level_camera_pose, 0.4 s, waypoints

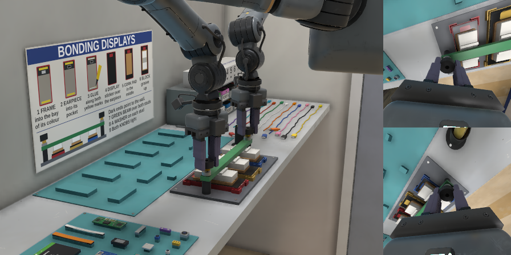R 165 398 1407, 0 100 0, 89 0 46, 32. L 37 398 1117, 0 100 0, 76 0 65, 33. Base. Camera 476, 0 27 96, 100 0 0
R541600602500600500589500546032 L509599529500600500576500565033 B500500500

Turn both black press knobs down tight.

R541600601500600499595500470028 L509599530500600500598500480028
